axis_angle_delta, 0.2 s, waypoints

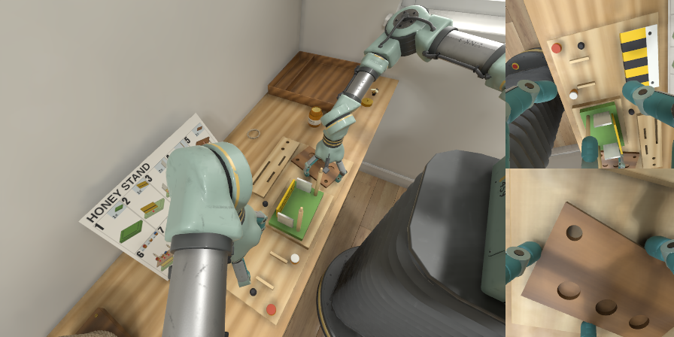R 434 -174 23, 0 0 -100, 96 -29 0, 111, tips 0 -58 147, 57 31 147, -58 32 147. L 458 273 290, 0 0 -100, 96 29 0, 70, tips 0 43 147, 37 -21 147, -37 -21 147. Base. Camera 328 350 728, 39 -46 -80, -84 -54 -10

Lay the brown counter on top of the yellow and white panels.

right position: -0.1 -0.1 4.1; rotation: 0.06 0.27 -0.96 0.5; gripper: 9.6; thumb: 0.0 0.3 0.0; index: -1.2 -0.5 0.1; middle: 1.2 -0.5 0.1
left position: 0.0 0.0 0.0; rotation: -0.01 0.06 -1.00 0.2; gripper: 7.0; thumb: 0.0 0.0 0.0; index: 0.0 0.0 0.0; middle: 0.0 0.0 0.0
base: 0.0 0.0 0.0
